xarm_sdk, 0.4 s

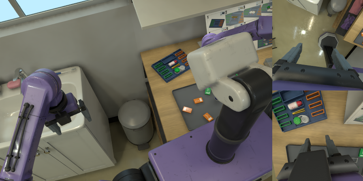R 560 -295 891, 26 4 -96, 4 -100 -3, 49. L 340 341 1204, 0 0 -100, 0 -100 0, 94. Base. Camera -72 197 1827, 56 -12 -82, -39 -91 -14
right.set_servo_cartesian([559.8, -294.9, 891.0, -178.0, -15.2, 1.5])
right.set_gripper_position(447)
left.set_servo_cartesian([339.9, 340.8, 1204.3, 179.9, 0.0, 0.0])
left.set_gripper_position(850)
base.move(0.0, 0.0, 0.0)

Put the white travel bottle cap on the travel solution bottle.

right.set_servo_cartesian([477.5, -398.6, 889.6, -178.1, -7.7, -4.4])
right.set_gripper_position(378)
left.set_servo_cartesian([339.6, 340.5, 1204.7, 179.9, 0.0, 0.0])
